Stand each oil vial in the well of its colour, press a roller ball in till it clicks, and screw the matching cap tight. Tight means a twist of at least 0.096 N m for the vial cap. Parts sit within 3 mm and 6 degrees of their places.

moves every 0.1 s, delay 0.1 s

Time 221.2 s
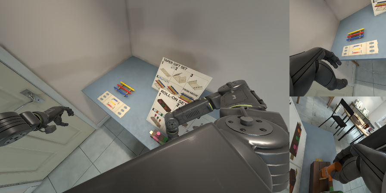C555 R544665274501600500519499402017t512526604i520556605m505556605r492533553l483533548e594579309 L409609294500600500505500400036t513485604i520437605m506437605r492466555l482468550e373546207

R501500500501571500500r500500498l500500498
R501500500501571500500r500500498l500500498
R501500501501569501500
R501500501501567501500i498492498m499492497r500500498l500501498
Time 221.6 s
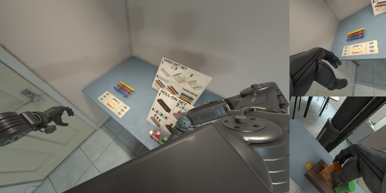C555 R544665275501600500444501417016t512526604i521554605m506555605r492533551l483533545e606572299 L409609294500600500505500400036t513485604i520437605m506437605r492466555l482468550e373546207

R501500501501557501500
R501500499500545501500
R500499498500535502500t503516495r499501499l500501499
R500499498500530502500
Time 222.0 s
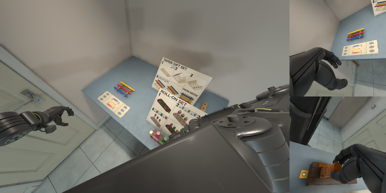C555 R544665275501600500406501465016t512525604i520554605m505554605r492533549l482534544e613566292 L408609294500600500505500400036t513485604i520437605m506437605r492466555l482468550e373546207

R500500498500529501500
R501500498500532500500
R500500499500535500500r500501499l500501499
R500500500501538500500
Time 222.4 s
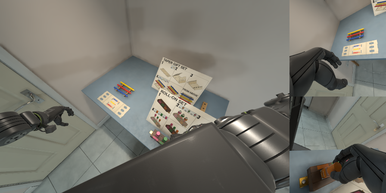C555 R544665275501600499400501498016t512525604i520554605m505554605r491534548l482535543e616566285 L409609294500600500505500400036t513485604i520437605m506437605r492466555l482468550e373546207

R500500501501543501500
R500500501501553501500e506517460
R500500500501562500500
R501500500501569500500
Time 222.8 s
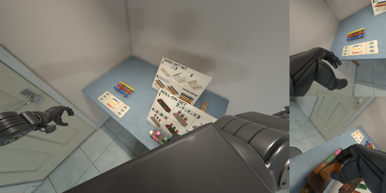C555 R544665275500600499411500546016t512525604i520554605m505554605r492535547l482535543e619569275 L408609294500600500505500400036t513485604i520437605m506437605r492466555l482468550e373546207

R501500499501571499500t504516495r500501499
R502500499501572499500e482543418
R501500498501571499500
R501500498500571499500e453546407
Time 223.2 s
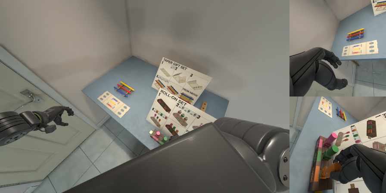C555 R544665276499600500470500596016t513525604i520554605m505554605r492536547l482535542e617580254 L408609294500600500505500400036t513485604i520437605m506437605r492466555l482468550e373546208

R499500498500571499500e429544392
R499500498500571499500e399538384
R500501497499564499500e387528398
R501501496499543499500
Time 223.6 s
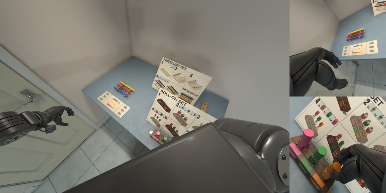C555 R544665276499600501547500588016t513525604i520554605m505554605r492536547l482535542e599594221 L408609294500600500505500400036t513485604i520437605m506437605r492466555l482468550e373546208

R501501497499522499500
hold
hold
hold
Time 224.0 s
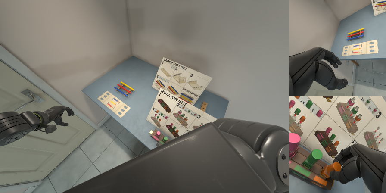C555 R545665275500600500570500572016t513525604i520554605m505554605r492536547l482535542e579598206 L409609294500600500505500400036t513485604i520437605m506437605r492466555l482468550e374546208

Rt501516495
R499500499
hold
R499501500
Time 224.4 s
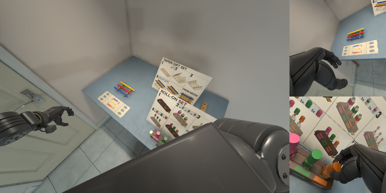C555 R545665275500600500570500572016t513525604i520554605m505554605r492536547l482535542e578598205 L409609294500600500505500400036t513485604i520437605m506437605r492466555l482468550e373546208

hold
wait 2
Rt501514496i499493498m500494498
R501500500500501500500t500506498i499497499m500498499
Rt500499500i500501500m500501500
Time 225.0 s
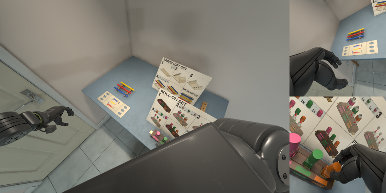C555 R544665275500600500570500572016t512525604i520554605m504554605r492536547l482535542e577598205 L409609294500600500505500400036t513485604i520437605m506437605r492466555l482468550e373546208

R501500500500496500500t500499500i500501500m500501500
R501500500500477500500t500498500i500502500m500502500
R501500500500456500500t500498500i500502500m500502500
R502500500500440501500t500495500i500505500m500505500
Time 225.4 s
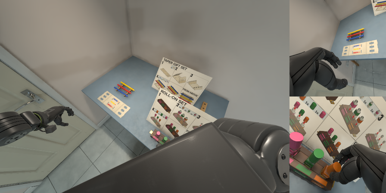C555 R544665275501600500561499579021t512523604i520557605m504556605r492536547l482535542e580597206 L409609294500600500505500400036t513485604i520437605m506437605r492466555l482468550e374546208

R502501500500432501500t500495500m500505500r500499503l500499501e584464561
R501500500499430501500m501504500r500497504l500499503
R499500500500429501500r500499506l501498506e571462604
R498499499499429501500t500499500r500500503e557460629
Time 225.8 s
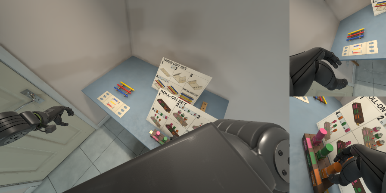C555 R544665276500600500491500600030t512518604i520561605m505561605r492534550l482534544e604587222 L408609294500600500505500400036t513485604i520437605m506437605r492466555l482468550e373546208

R500500499499429500500r500499503l500500502e539459631
R503500500499429500500i499500500r500500502l500500501
R505500500499431499500l500500501
R503499499499440500500r500500502
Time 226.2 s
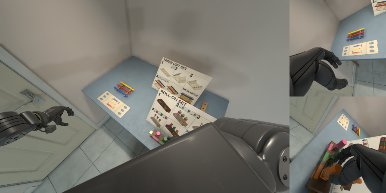C555 R543665275500600501423500563031t512518604i520561605m505561605r492533554l482534548e619575260 L408609294500600500505500400036t513485604i520437605m506437605r492466555l482468550e373546207

R502499499499451500500r500500502l500500501
R501499499499459501500
R501499500499463501500
R501499501500467501500
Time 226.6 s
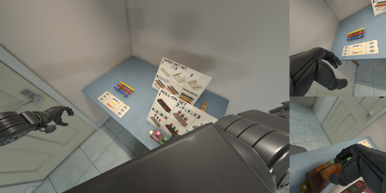C555 R544666275501600500401501512031t512518604i520561605m505561605r492533556l482533549e618568278 L408609294500600500505500400036t513485604i520437605m506437605r492466555l482468550e373546207

R501499502500470501500l500499501
R501499501500472501500
R501499500500472500500
R500499499500471500500
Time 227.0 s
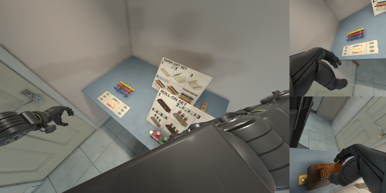C555 R544666275500600500403500478031t512518604i520561605m505561605r492533556l482533550e615566288 L408609294500600500505500400036t513485604i520437605m506437605r492466555l482468550e373546207

R500499498500461500500
R499499498499449500500
R499498498499437501500
R498498498498432501500
